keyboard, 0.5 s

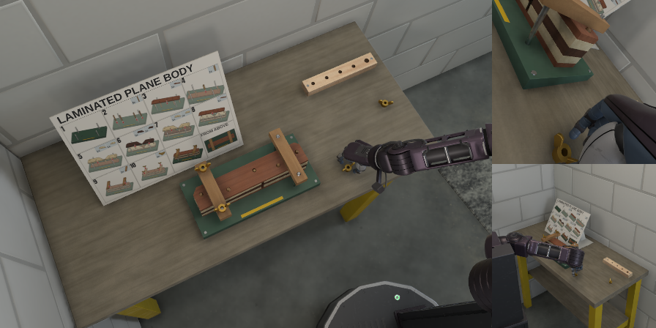R 295 1156 431, 0 100 0, -80 0 60, 19, tips 13 17 105, 13 61 105, 5 37 62, -8 34 55, -18 33 50. Base. Camera 1177, 1 94 35, 100 -1 0

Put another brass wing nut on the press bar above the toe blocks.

> f6 s1 x7 thumb 0 6 0 index 0 -4 0
